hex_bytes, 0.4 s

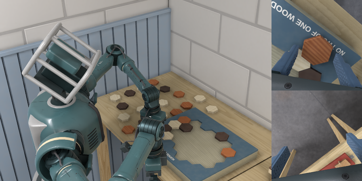R 17 889 928, 0 100 0, -4 0 100, 110. L 43 1070 1436, 7 100 3, -82 4 57, 68. Base. Camera 1153, -2 51 86, 100 4 0

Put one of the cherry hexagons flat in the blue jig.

80080080080080080000080180287C80080080060E800800800
